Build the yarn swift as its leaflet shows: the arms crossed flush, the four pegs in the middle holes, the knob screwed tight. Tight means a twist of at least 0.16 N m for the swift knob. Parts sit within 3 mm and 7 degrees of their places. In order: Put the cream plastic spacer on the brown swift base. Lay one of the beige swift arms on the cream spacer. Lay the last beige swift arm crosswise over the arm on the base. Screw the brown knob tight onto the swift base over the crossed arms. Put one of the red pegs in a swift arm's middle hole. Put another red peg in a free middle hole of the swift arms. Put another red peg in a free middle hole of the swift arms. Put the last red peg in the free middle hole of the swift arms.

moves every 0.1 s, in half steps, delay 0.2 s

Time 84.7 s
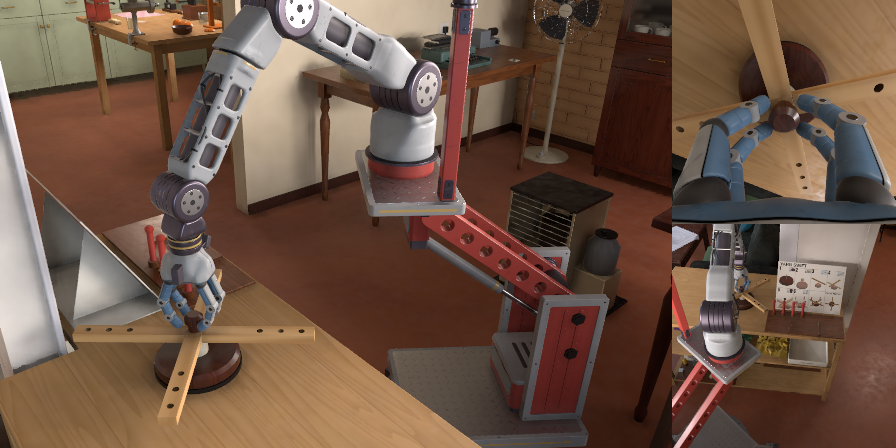C527 R434675493500600500600500501028t519478646i518522647m482523646r482478647e476540537

R500500500500414500500
R500500500500458500500
hold
hold
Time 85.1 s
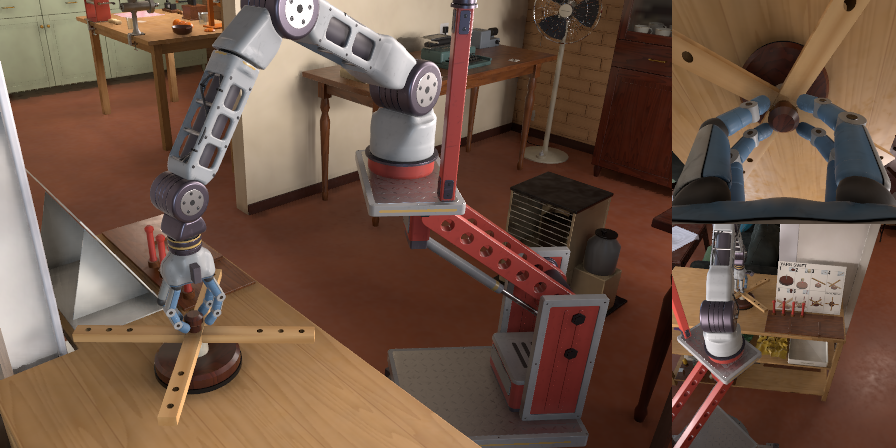C527 R434675493500600500582500557028t519478646i518522647m482523646r482478647e476540537

Rt500501500i500498500m500499500r500502500
R500500500500502500500t500504500i500494500m500496500r500505500
hold
R500500500500502500500t500504500i500494500m500496500r500505500
Rt500504500i500494500m500496500r500505500
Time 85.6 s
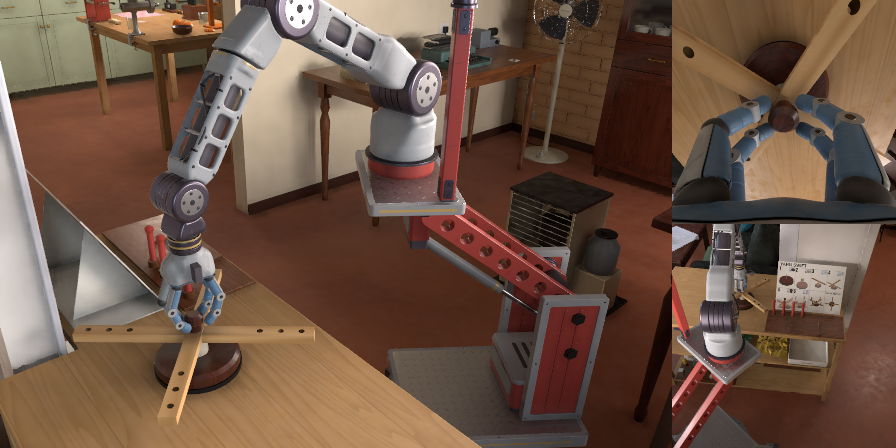C527 R434675493500600500582500557021t519481646i518518647m482520646r482481647e476540537

R500500500500502500500t500504500i500494500m500496500r500505500
R500500500500506500500t500504501i500499500m500496501r500500499
R500500500500512500500t499500500i500497499m500499500r500502499
R500500500500520500500t500503498i500492496m500495498r500508497
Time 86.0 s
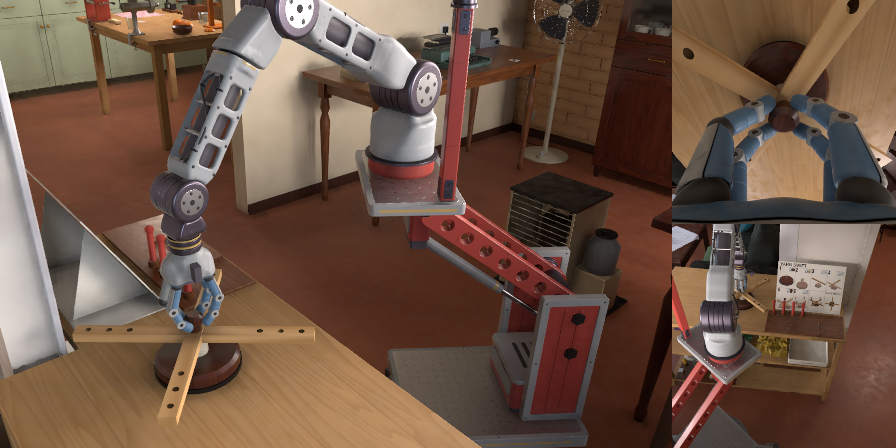C527 R434675493500600500584500554015t519484647i518515648m482517647r482483647e476540537

R500500500500532500500t500506497i500487495m500490496r500513496
R500500500500562500500r500511496
R500500500500592500500i500490497
R500500500500606500500i500490496
